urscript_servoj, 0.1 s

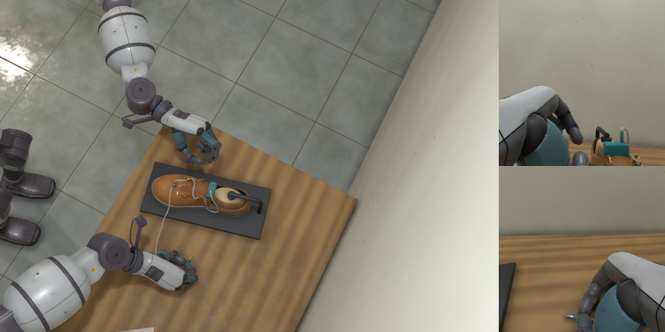R joints 91 56 -88 108 21 -55 121, 791 -233 1, 32 40 -86, 81 -59 3, 0, tips 24 46 133, 28 66 136, 9 54 92. L joints 78 46 -75 111 -27 -39 125, 792 24 113, 55 -61 -57, -79 -16 -59, 3, tips 24 -41 133, 27 -75 135, 8 -55 93. Torso joints 430. Base. Camera 935 -516 1613, -2 35 -94, 98 19 5
servoj([1.5964, 0.9861, -1.5401, 1.8802, 0.3668, -0.9649, 2.1165]) # right
rq_move(255) # right
set_thumb([0.024, 0.046, 0.133]) # right
set_index([0.028, 0.066, 0.136]) # right
set_middle([0.009, 0.054, 0.092]) # right
servoj([1.3589, 0.8022, -1.3099, 1.9363, -0.4685, -0.6843, 2.1776]) # left
rq_move(248) # left
set_thumb([0.024, -0.041, 0.133]) # left
set_index([0.027, -0.075, 0.135]) # left
set_middle([0.008, -0.055, 0.093]) # left
set_torso([0.430])
set_base([0.000, 0.000, 0.0000])

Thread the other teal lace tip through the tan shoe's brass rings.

servoj([1.6083, 0.9943, -1.5302, 1.9038, 0.3853, -0.9854, 2.1043]) # right
set_thumb([0.025, 0.051, 0.130]) # right
set_index([0.028, 0.060, 0.132]) # right
set_middle([0.009, 0.054, 0.088]) # right
servoj([1.3588, 0.8029, -1.3096, 1.9375, -0.4687, -0.6847, 2.1777]) # left
set_base([0.000, 0.000, -0.0002])
